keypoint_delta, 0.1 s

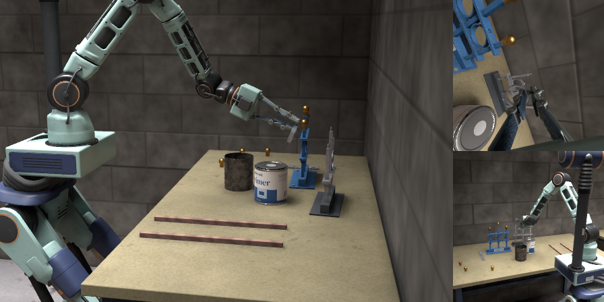R 196 303 1659, 89 38 -25, 38 -92 -7, 14. Base. Camera 533, 0 23 97, 100 0 0

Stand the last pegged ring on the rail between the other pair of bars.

R508537456518451496502475499
